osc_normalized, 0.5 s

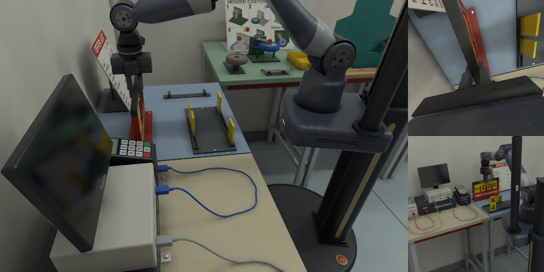R 652 177 152, 0 0 -100, -96 -29 0, 17. Base. Camera 350 898 533, 10 -81 -58, -99 -13 1

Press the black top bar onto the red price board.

[-0.004, 0.000, -0.013, 0.000, 0.000, 0.000, 0.41, 0.000, 0.000, 0.000]
